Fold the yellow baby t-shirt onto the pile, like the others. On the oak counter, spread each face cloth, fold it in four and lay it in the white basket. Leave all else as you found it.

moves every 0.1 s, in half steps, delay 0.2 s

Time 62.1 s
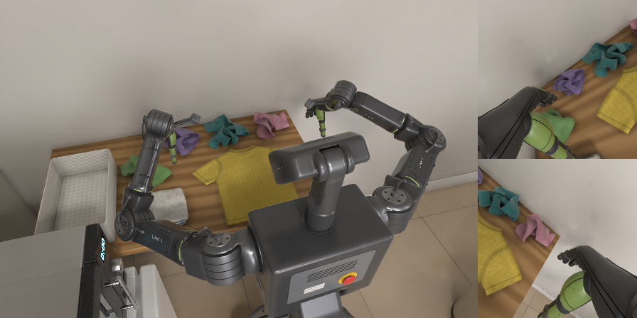C545 R562702497500600500471500596096t515488623i521606624m504606625r487607622l472604602e635683447 L436697464500600500528500404096t515512623i521394624m504394625r487393622l472396602e418702391

hold
hold
R500496500 L500496500
R500484500e497486501 L500484500e501486503
R501468498e499470502 L501468498e500468500
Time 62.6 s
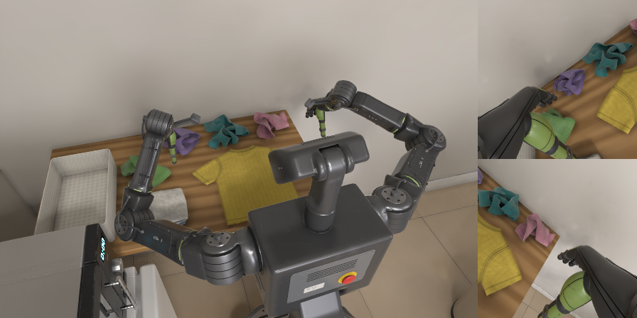C545 R562702497499600500471500596096t515488623i521606624m504606625r487607622l472604602e635683447 L436697463500600500528500404096t515512623i521394624m504394625r487393622l472396602e418702392

R499454496e497458501 L501452496e499456502
R499452496e497458503 L501450496e501456504
R501454498e497462503 L501454498e503460505
R501460498e497462501 L501460498e502462501
R501458498e499458502 L501458498e500460500
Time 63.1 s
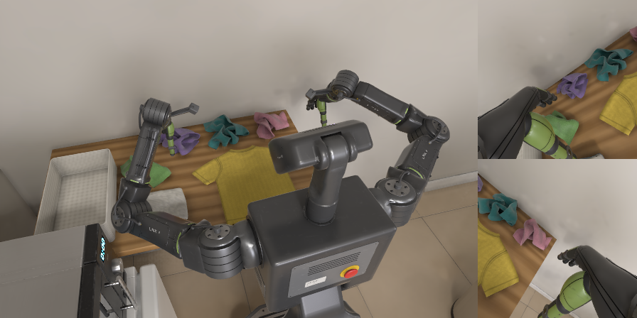C545 R562693497500600500471500596096t515488623i521606624m504606625r487607622l472604602e635675447 L436688463500600500528500404096t515512623i521394624m504394625r487393622l472396602e418694392

R501460498e499462502 L499460497e500462500
R501464498e499466502 L499464497e500466500
R499472496e500470500 L501472498e501472496
Re501480498 L501486496e501484496
R501496498 Le499496496
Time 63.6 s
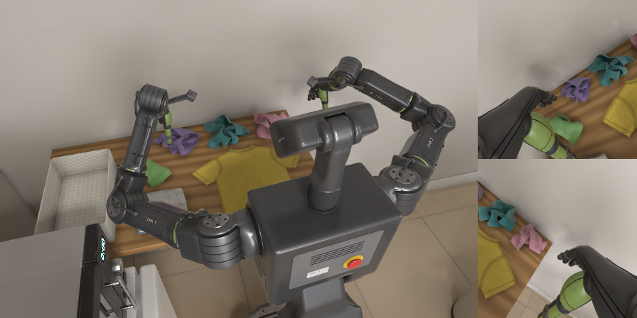C545 R562682497500600500471500596096t515488623i521606624m504606625r487607622l472604602e635664447 L436677463500600500528500404096t515512623i521394624m504394625r487393622l472396602e418683392

hold
L501496498
hold
hold
hold
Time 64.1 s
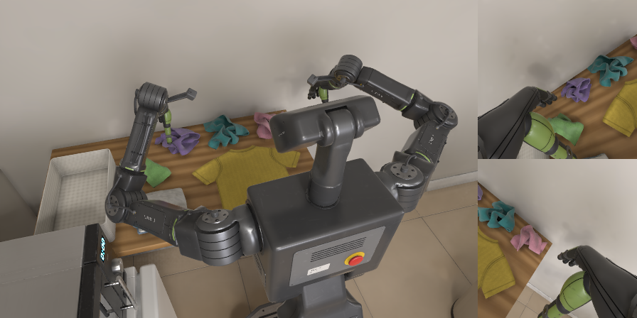C545 R562681497499600500471500596096t515488623i521606624m504606625r487607622l472604602e636662447 L436676463500600500528500404096t515512623i521394624m504394625r487393622l472396602e418681391

R496498494499502504500
R490500491495502509500
R486500485492504512500
R481500481489506515500e500494500
R476500477488508519500e503494499
R473500474484510524500e503498499
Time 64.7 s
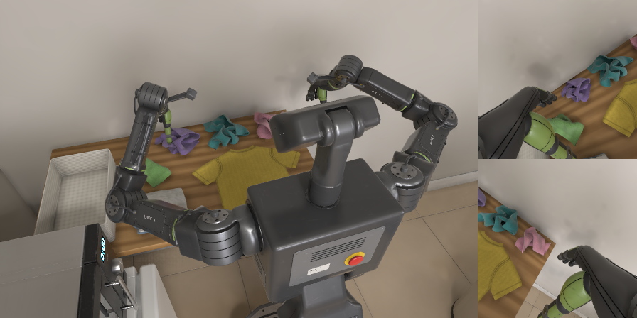C545 R559681495492600495473503596096t515488623i521606624m504606625r487607622l472604602e636662447 L436676463500600500528500404096t515512623i521394624m504394625r487393622l472396602e418681391

R467500471479512527500e503500499
R465496466476514530500e503498499
R462496462471516533500e503494497
R461496458466518533500e503498497 Le501496498
R458488455461522536500e505496497
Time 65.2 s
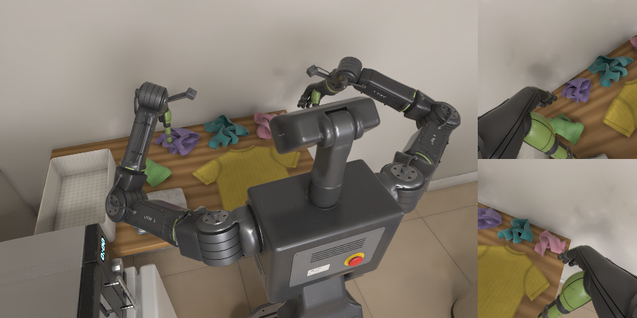C545 R549682487467592478482516597096t515488623i521606624m504606625r487607622l472604602e637661446 L436676463500600500528500404096t515512623i521394624m504394625r487393622l472396602e418681392

R459488451455524536500e506498496
R459476451450528536500e508496496
R459472451444530537500e508496496
R463472452436532536500e506502496
R466464455430534534500e508498496
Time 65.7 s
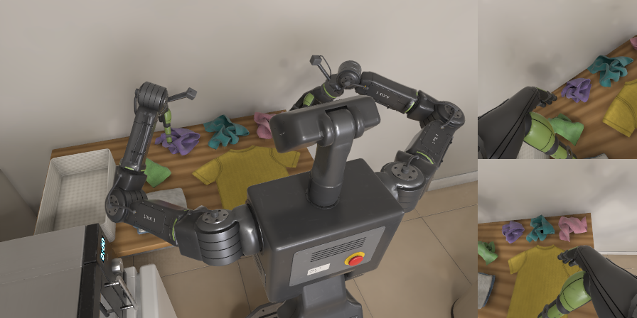C545 R536677473433560458492551585096t515488623i521606624m504606625r487607622l472604602e639660445 L436676463500600500528500404096t515512623i521394624m504394625r487393622l472396602e418681392

R467462458424536532500e508498494
R471460461419538529500e508500494
R477458467412538526500e508498494
R481458473406538524500e509498492
R485456481401536520500e508498494
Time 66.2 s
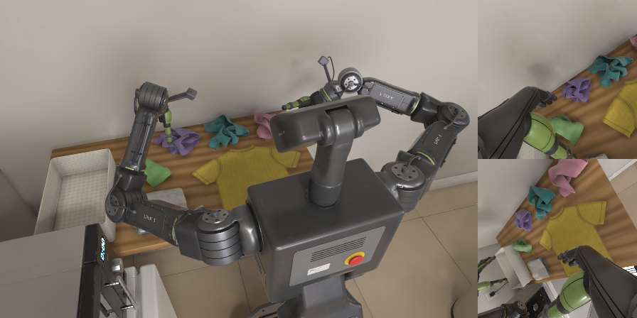C545 R526665462407504463491594533096t515488623i521606624m504606625r487607622l472604602e641659443 L436676463500600500528500404096t515512623i521394624m504394625r487393622l472396602e418681391

R487460487396536517500e506496494 Le498500499
R492464493393534514500e509496492 Le499500502
R495468496389532512500e507500492
R497472501385530511500e507498492 Le501498503
R494474504378528513500e504496493
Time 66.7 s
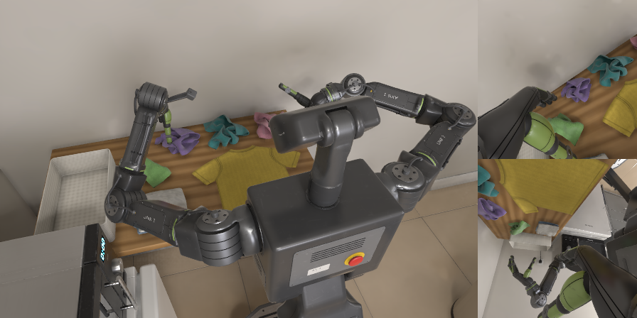C545 R522653461404474512472579446096t515488623i521606624m504606625r487607622l472604602e643658440 L436676463500600500528500404096t515512623i521394624m504394625r487393622l472396602e418681391

R489472509373526516500e500500500
R481472515373524516500e491498508
R475482517375524516500e486494512
R477496518378524513500e487498513
R480512517379524509500
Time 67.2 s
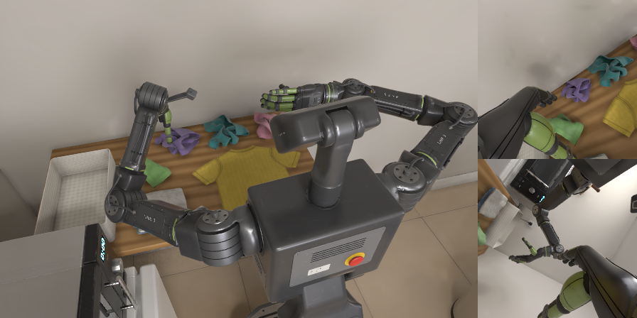C545 R519647466415505552448480417096t515488623i521606624m504606625r487607622l472604602e644657440 L436676463500600500528500404096t515512623i521394624m504394625r487393622l472396602e418681391

R472532514387524503500
R450558511411522494500
R429578504443518482500e428520554
R421592491465512472500e414528556
R425598473475506467500e414526550
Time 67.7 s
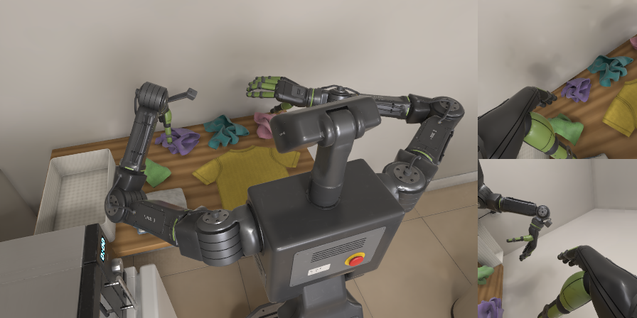C545 R511656470424551541438424479096t515488623i521606624m504606625r487607622l472604602e637656446 L436676463500600500528500404096t515512623i521394624m504394625r487393622l472396602e418681391

R434596458479500466500e411530541
R446592445480496464500e418532532
R458586436483494463500e421530525
R466582430483490461500e422532519
R473572426486488464500e426528514
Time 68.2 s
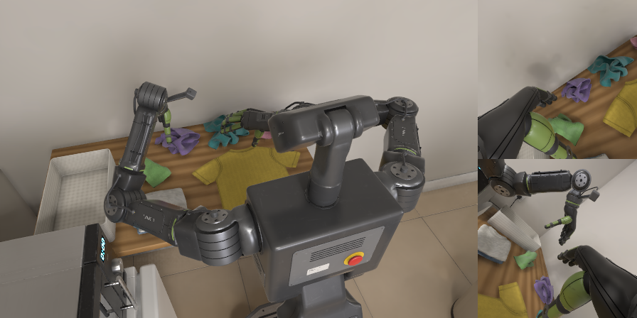C545 R491687460450583525415448501096t515488623i521606624m504606625r487607622l472604602e614664458 L436676463500600500528500404096t515512623i521394624m504394625r487393622l472396602e418681391

R483566423488486467500e434528508
R491556425489484469500e438526503
R496544429490482472500e443522500
R503538434492484474500e450520499
R505528441493484477500e455520496
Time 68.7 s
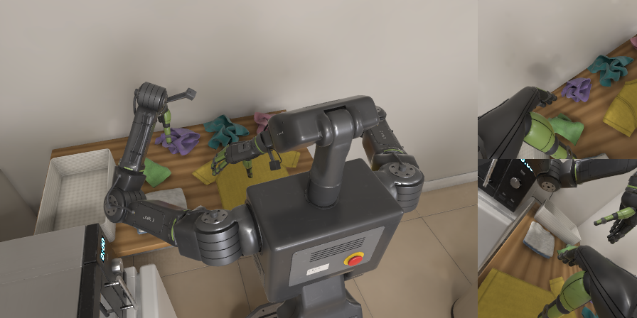C545 R486705441475596510403476495096t515488623i521606624m504606625r487607622l472604602e594672461 L435676463500600500528500404096t515512623i521394624m504394625r487393622l472396602e418681391

R507522447494486481500e462518494
R506518456496488486500e470510496
R507512465497490489500e476508496
R506508475497492491500e480508496
R505504485498494493500e490504499
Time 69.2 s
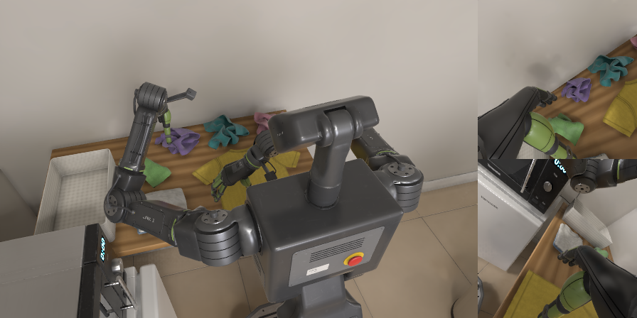C545 R488714424496600501402496481096t515488623i521606624m504606625r487607622l472604602e583677460 L435676463500600500528500404096t515512623i521394624m504394625r487393622l472396602e418681391

R503502490e494502500
Re498502499
hold
hold
hold
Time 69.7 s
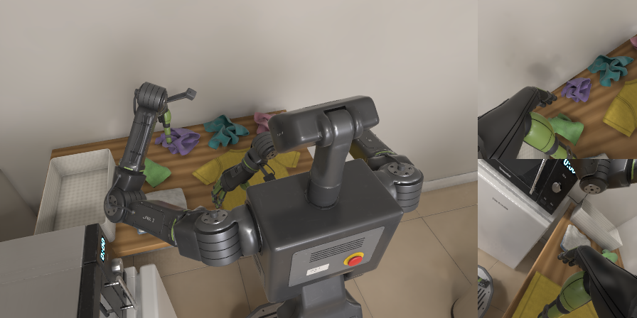C545 R488715421500600500403500478096t515488623i521606624m504606625r487607622l472604602e579678460 L436676463500600500528500404096t515512623i521394624m504394625r487393622l472396602e418681391

hold
hold
R505496497
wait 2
R503496499
hold
R503498499t500505501i500495501m500494500r500494500l500496502 L504498499500502500500t500495501i500505501m500506500r500506500l500504502
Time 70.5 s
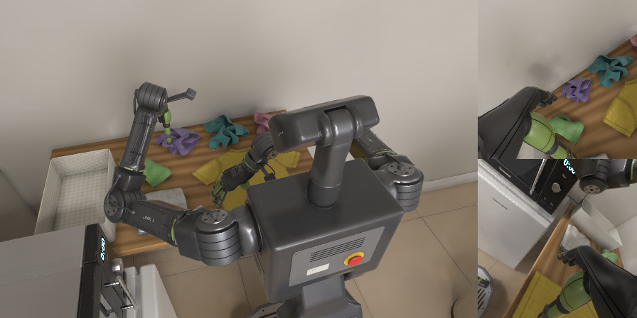C545 R488715421500600500403500478096t515488623i521606624m504606625r487607622l472604602e580678460 L436676463500600500528500404096t515512623i521394624m504394625r487393622l472396602e418681391

R503504499t500512501i500488501m500488500r500488500l500491505 L510500501500512500500t500489501i500512501m500512500r500512500l500509505
R503508499t500512501i500486501m500488500r500488500 L517502506500524500500t500488501i500514501m500512500r500512500e490490491
R501508498t500512500i500489500m500488500r500488500l501494503 L520506509500528500500t500487500i500511500m500512500r500512500l501506503e486484485
R501508496t500512500i500489500m500488500r500488500l501491503 L518508508500528500500t500488500i500511500m500512500r500512500l501509503e488488486
R501508496t500512500i500489500m500488500r500488500l501490502 L518510508502528501500t500488500i500511500m500512500r500512500l501510502e494498492
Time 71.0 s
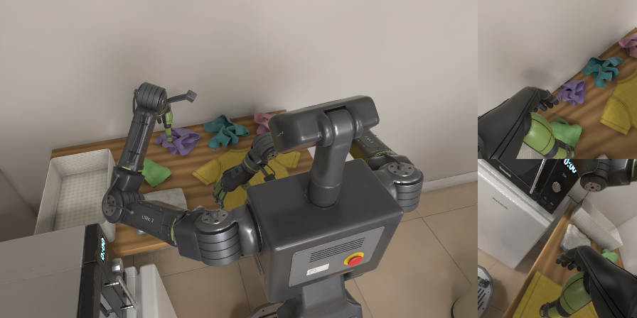C545 R488716421500600500403500478081t515499624i521594626m504596625r488596622l472597606e580679460 L437677464500600500519500402081t515502624i521406626m504405625r488404622l472403606e417680390

R501510498t500512500i500489500m500488500r500488500l500488501 L519514506500528500500t500488500i500511500m500512500r500512500l500512501
R501508498t500511500i500488500m500488500r500488500l500488500 L521516507500528500500t500489500i500510500m500511500r500511500l500512500
R503508499t500510500i500495500m500489500r500493500l500488500 L518518508500528500500t500497500i500502500m500501500r500506500l500507500
R503508499t500503500i500494500m500495500r500495500l500495500 L517520506500528500500t501485497i500509498m500504499r500503500l500505500
R501508498t500502500m500497500r500497500l500496500 L518522504500528500500t500499500i500503500m500501500l500502500
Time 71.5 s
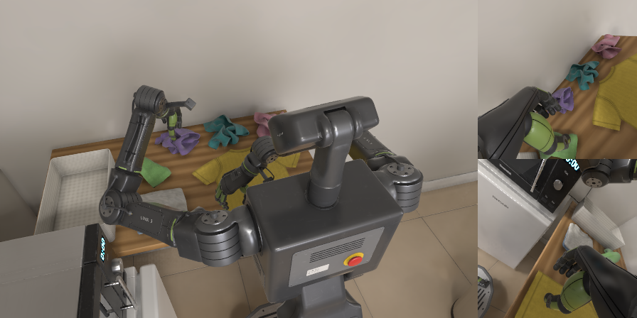C545 R488719421500600500403500478041t515518624i521574626m504575625r488575622l473578609e579680459 L442681467500600500489500401042t515482624i521425626m504425625r488424622l473422609e416680389

R501508496i500498500 L517524506500528500500t501488498i500509499m500506499r500501500
R501508496t501510498i500495499m500496499 L517524506500530500500t499504501i500498500m500499500
R501508498t500503499i500497499m500499499r500499500 L517526506500530500500i500497500m500501500
R501508498t499500500i500501500m500501500 L515528505500528500500
R501508498t499497501i500502501 L515530505500528500500
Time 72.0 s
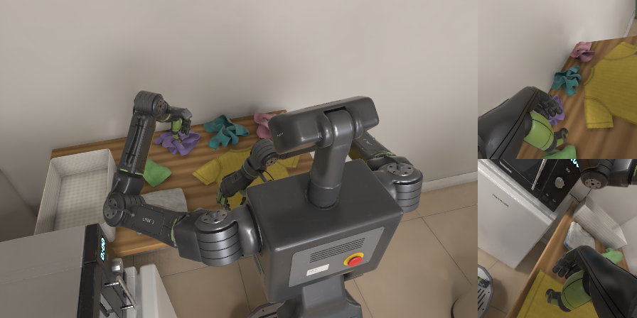C545 R488722421500600500403500478031t515523624i521570625m504569625r488571622l473572609e579682459 L446687469500600500465500406029t516473623i521431625m504427625r488426622l473424609e418683389

R501510498 L516532503500528500500t500501500
R503510497 L516532503500528500500
R503508497 L514532502500528500500
R501506498 L514534502500528500500
R500508500 L514534502500528500500
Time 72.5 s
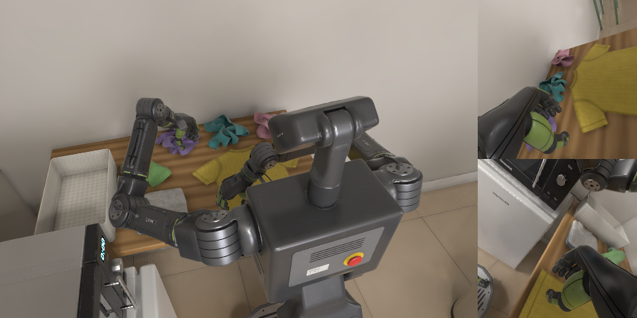C545 R487725421500600500403500478031t515524624i521570626m504570625r488570622l473572609e579684458 L450697471500600500439500421037t515479624i521427625m504427625r488426622l473424609e420687390

R501508498 L514534502500528500500
R501508498499500502500 L512534502500528500500
R501508496 L512538502500528500500
R503510499 L513542500500528500500
R501510498 L511546499500526500500
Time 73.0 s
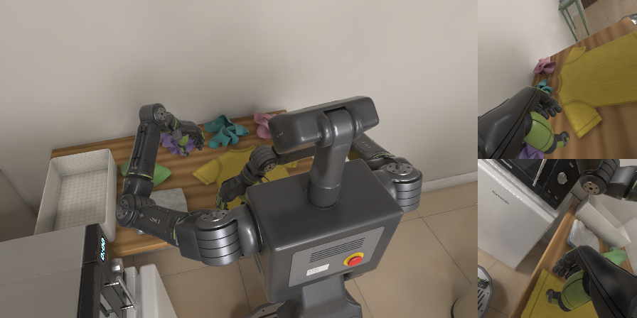C545 R486727421500600500403500478031t515524624i521570626m504570625r488570622l473572609e579686458 L453708472500600500420500441037t515479624i521427625m504427625r488426622l473424609e423690392

R501508498 L510550501500526500500
R501508496 L510554501500528500500
R501508498 L511558499500528500500
R501508498 L511560499500526500500
R501506498 L509556499502524501500
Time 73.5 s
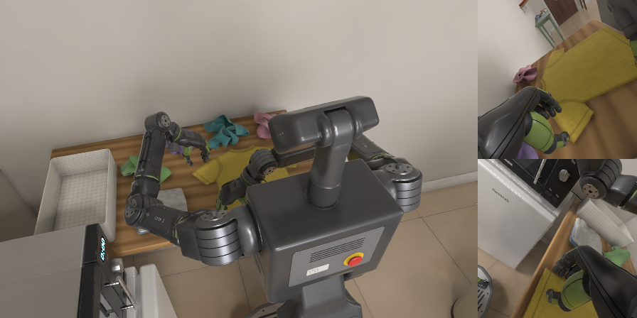C545 R486731420500600500403500478031t515524624i521570626m504570625r488570622l473572609e579688457 L455722472500600500407500464037t515479624i521427625m504427625r488426622l473424609e427694395

R501504498 L507534498502516501500
hold
R503498497
hold
hold
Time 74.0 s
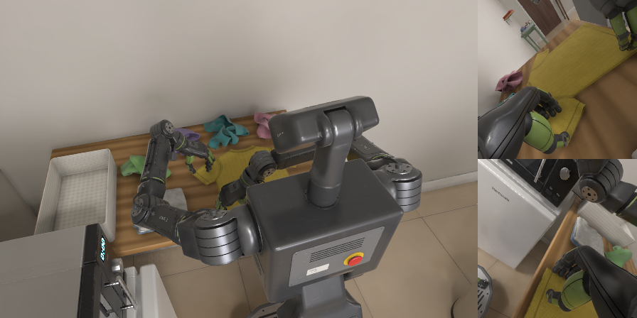C545 R486732420500600500403500478031t515524624i521570626m504570625r488570622l473572609e579689457 L456733472500600500402500478037t515479624i521427625m504427625r488426622l473424609e430697397

hold
L504496499
L504494499
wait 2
L503498497
hold
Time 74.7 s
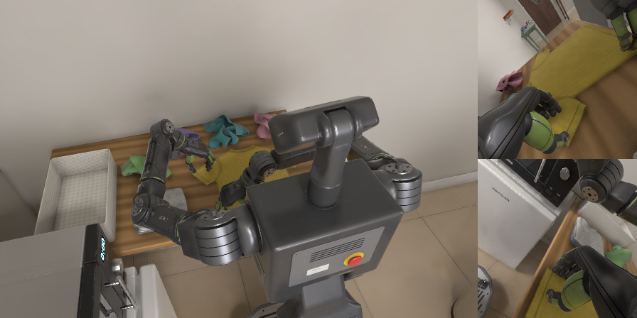C545 R486732420500600500403500478031t515524624i521570626m504570625r488570622l473572609e579689457 L457732472500600500403500478037t515479624i521427625m504427625r488426622l473424609e430697397

R502500501 L503500499
R500504500 L506504500
R500506500 L510508501
R499508502 L510510501
L506506500
hold
L503498499
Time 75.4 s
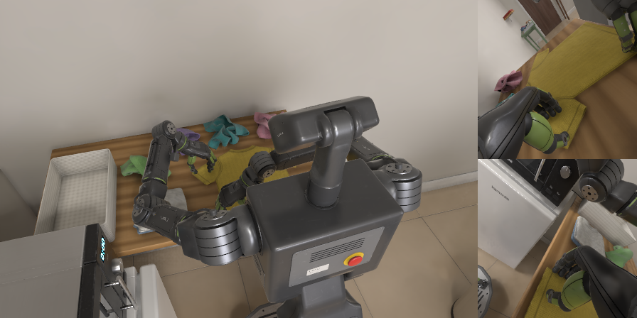C545 R485734421500600500403500478031t515524624i521570626m504570625r488570622l473572609e579689456 L458734473500600500403500477037t515479624i521427625m504427625r488426622l473424609e431698397

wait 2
R503502499 L503500499
R503504499 L503502499
hold
R503500499
hold
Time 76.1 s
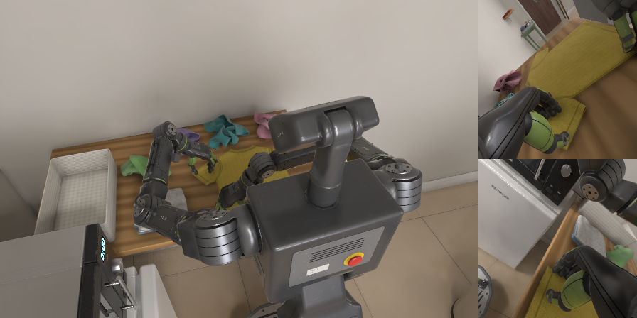C545 R485735421500600500403500478031t515524624i521570626m504570625r488570622l473572609e579690456 L458735473500600500403500478037t515479624i521427625m504427625r488426622l473424609e431698397

hold
R503500499 L503500499
R503502499 L503504499
R503502499
hold
hold
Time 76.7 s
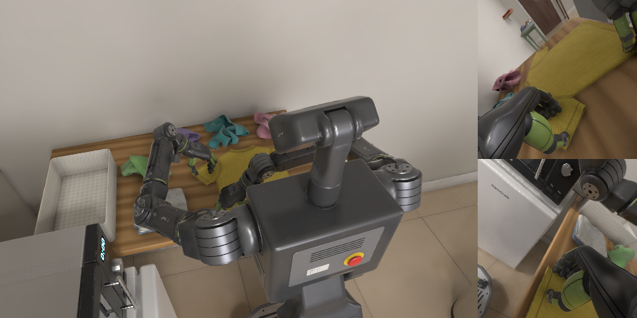C545 R485735421500600500403500478031t515524624i521570626m504570625r488570622l473572609e579690456 L458736473500600500403500478037t515479624i521427625m504427625r488426622l473424609e432699397

R503502499 L503500499
R503504499 L503502499
L503502497
R503504499i500500499
Rt501500500 L501500498m500499500
hold
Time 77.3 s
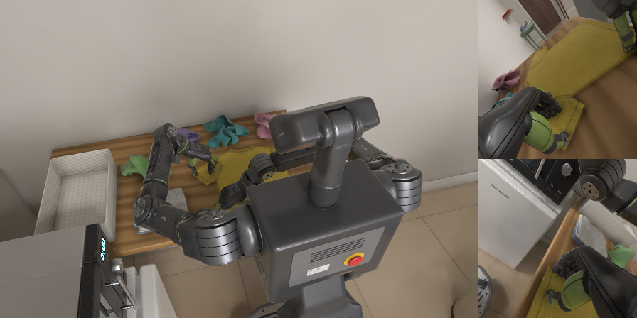C545 R485736421499600500403499478031t515524624i521570626m504570625r488570622l473572609e579691456 L458736473500600500403500478037t515479624i521427625m504428625r488426622l473424609e432699397

hold
Lm500499501
Rt500505500i500497500m500495500r500495500l500495500 L503500499t500496501i500504501m500504501r500505500l500505500
R504504499 L504500499t500496500i500504500
R508504501i500497500m500495500r500495500l500495500 L506502500t500495500i500505500m500505500r500505500l500505500
R510504501t500505500i500497500m500495500r500495500l500495500 L508502501t500494500i500506500m500506500r500505500l500505500
R508504501t500504500i500497500m500495500r500495500l500495500 L508502501m500506500r500505500l500505500
R508504501t500504500i500497500m500495500r500495500l500495500 L509502499t500495500i500506500m500505500r500505500l500505500
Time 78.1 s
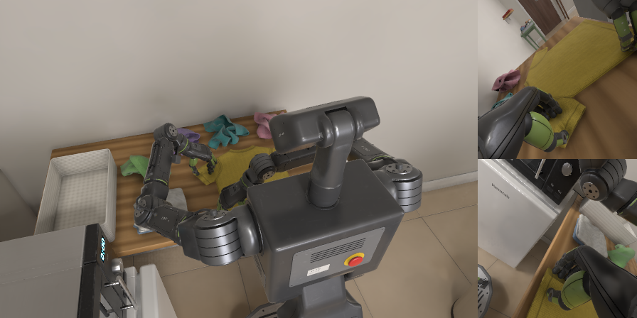C545 R486736421500600500403500478025t515527624i521567625m504565625r488565622l473567609e580690456 L459736473500600501403500478030t515476624i521431625m504431626r488431622l473429609e432699397

R510504501t500504500i500497500m500495500r500495500l500495500 L509502499t500494500i500506500m500506500r500505500l500505500
R511504499t500504500i500497500m500495500r500495500l500495500 L508502501t500494500i500506500m500506500r500505500l500505500
R511504499t500504500i500497500m500495500r500494500l500495500 L510502501t500494500i500506500m500506500r500505500l500505500
R510504501t500503500i500497500m500495500r500494500l500495500 L511502499t500494500i500507500m500506500r500505500l500505500
R508504501t500503500i500497500m500495500r500494500l500495500 L509502499t501493500i500507500m500506500r500505500l500505500
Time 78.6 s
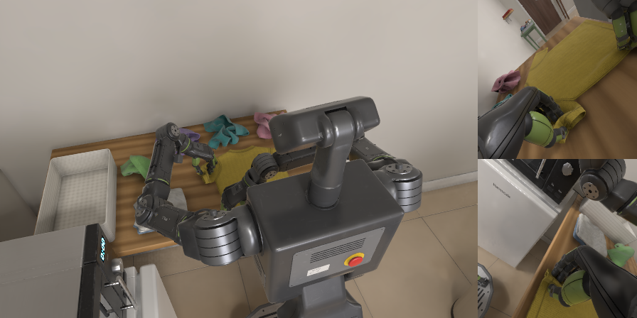C545 R488736421500600500402500478011t515534624i521562625m504558625r488557622l472559609e582690456 L460736473500600500403500477014t515469625i521439626m504440626r488439622l472437609e432699398

R506504500t500503500i500496500m500495500r500494500l500495500 L509502499t501493499i500507499m500506499r500505500l500505500
Rt500503501i500502501m500495500r500495499l500495500 L509504499t500493499i500507498m500506499r500506500l500505500
Rt500503501m500495500 Lt500492499i500507498m500506499r500506500l500505500
Rt500505500i500503500m500495499 Lt500497499m500505500r500506500l501505500
Rt500508499m500498499r500499500l501499500 Lt502482494i499509497m500504498l501504500
